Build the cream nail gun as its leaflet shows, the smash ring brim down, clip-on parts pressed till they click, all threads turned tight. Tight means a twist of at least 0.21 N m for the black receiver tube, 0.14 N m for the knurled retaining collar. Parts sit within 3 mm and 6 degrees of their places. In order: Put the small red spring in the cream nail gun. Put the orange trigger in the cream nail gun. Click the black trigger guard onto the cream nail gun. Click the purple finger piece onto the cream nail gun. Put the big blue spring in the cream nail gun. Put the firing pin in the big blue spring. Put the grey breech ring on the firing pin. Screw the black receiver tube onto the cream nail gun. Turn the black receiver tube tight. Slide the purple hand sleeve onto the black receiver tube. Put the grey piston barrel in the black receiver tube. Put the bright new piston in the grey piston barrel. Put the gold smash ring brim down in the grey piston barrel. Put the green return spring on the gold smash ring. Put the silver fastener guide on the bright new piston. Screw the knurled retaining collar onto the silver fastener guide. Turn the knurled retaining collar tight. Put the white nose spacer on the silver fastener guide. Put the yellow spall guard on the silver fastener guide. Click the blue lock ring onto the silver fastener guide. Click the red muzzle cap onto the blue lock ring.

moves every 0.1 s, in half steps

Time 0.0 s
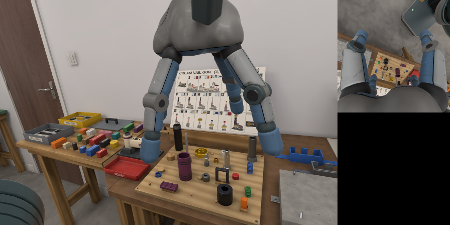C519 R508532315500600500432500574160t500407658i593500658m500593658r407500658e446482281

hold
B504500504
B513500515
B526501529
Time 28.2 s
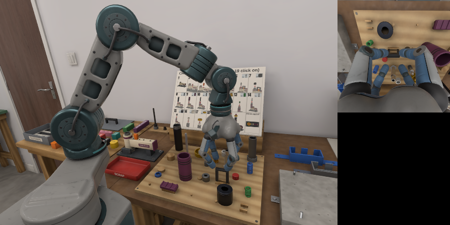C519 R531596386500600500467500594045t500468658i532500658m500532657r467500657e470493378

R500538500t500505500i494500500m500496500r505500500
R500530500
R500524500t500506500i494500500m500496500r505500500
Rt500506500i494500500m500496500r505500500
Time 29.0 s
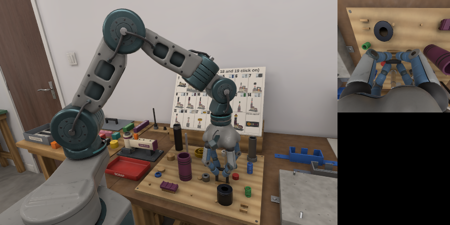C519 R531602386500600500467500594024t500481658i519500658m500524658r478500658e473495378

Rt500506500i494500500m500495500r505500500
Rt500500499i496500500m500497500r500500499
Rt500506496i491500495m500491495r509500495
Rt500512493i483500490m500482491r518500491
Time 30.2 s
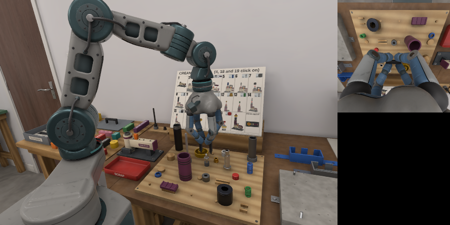C519 R518577397500600500467500594017t500484657i515500657m500520657r481500657e455486379

R424456565
R418466567
R418474567
R417478569
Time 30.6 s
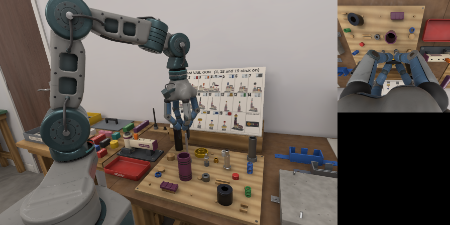C519 R501570411500600500467500594017t500484657i515500657m500520657r481500657e441484379

R417482569
R417484569
R417486569
R417486571
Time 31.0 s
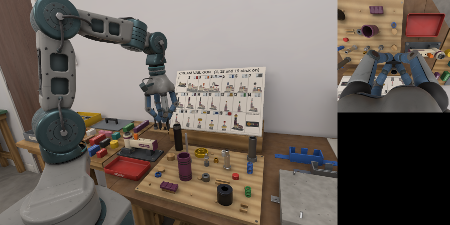C519 R484566426500600500467500594017t500484657i515500657m500520657r481500657e432483380

R417490569e467506509
R417494569
R415498570
R417502571
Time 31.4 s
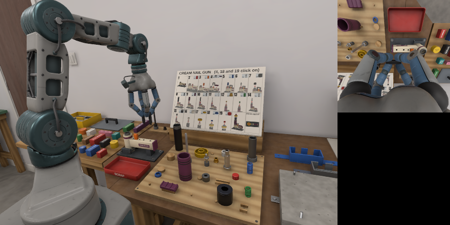C519 R466565440500600499467501594017t500484657i515500657m500520657r481500657e426484382

R422508566
R428512558
R444518548
R461526533
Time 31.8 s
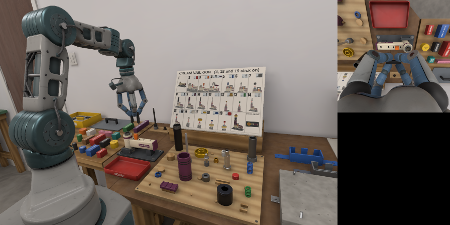C519 R452569452500600499467501594017t500484657i515500657m500520657r481500657e423486388

R478530518
R491528506m499479489r522499488
R498522501m499479489
Ri480499488m499479489
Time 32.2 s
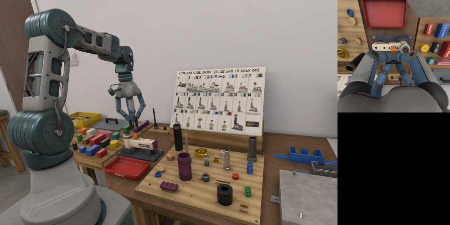C519 R450574453500600500467500594017t500484657i515500657m500520657r481500657e422487390

Ri480499488m499479489
Rt500513494i480499488m498479489
Ri480499488m498479489
Rt500513493i480499488m498479489r522499487
